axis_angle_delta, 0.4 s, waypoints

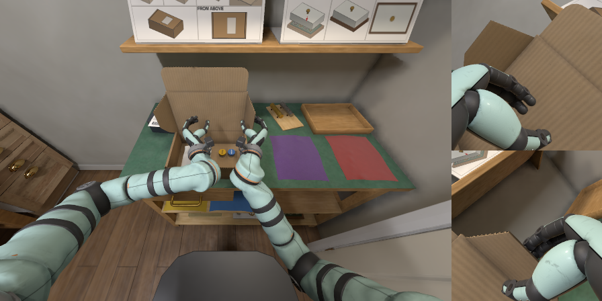R 550 -80 196, 93 38 0, 38 -93 0, 30, tips 13 18 104, 18 61 106, 4 61 105. L 550 83 195, 93 -37 0, -37 -93 0, 31, tips 12 -18 104, 18 -61 105, 3 -61 105. Base. Head 0 43. Camera 154 0 537, 62 0 -79, 0 -100 0

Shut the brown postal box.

right position: -0.9 -0.4 -0.1; rotation: -0.01 0.15 0.99 0.5; gripper: 3.0; thumb: 0.0 0.0 0.0; index: 0.0 -0.1 -0.1; middle: 0.0 0.0 0.0
left position: -1.3 0.6 0.0; rotation: 0.00 0.04 -1.00 1.8; gripper: 2.9; thumb: 0.0 -0.4 -0.1; index: 0.0 0.2 0.0; middle: 0.0 0.0 0.0
base: 0.0 0.0 0.0
head: -0.1 0.0
